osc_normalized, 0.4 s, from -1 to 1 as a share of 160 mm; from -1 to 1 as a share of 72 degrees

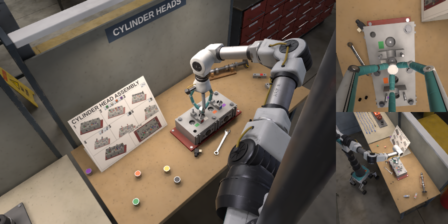R 302 -656 976, 0 0 -100, 43 -90 0, 24, tips 0 -17 199, 17 10 199, -16 10 199. Base. Camera 40 179 1952, 32 -58 -75, -92 -37 -10

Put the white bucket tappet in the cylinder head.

[0.008, -0.001, -0.167, 0.000, 0.000, 0.000, 0.89, 0.000, 0.000, 0.000, 0.000, 0.000, 0.000, 0.000, 0.000, 0.000, 0.000, 0.000, 0.000]
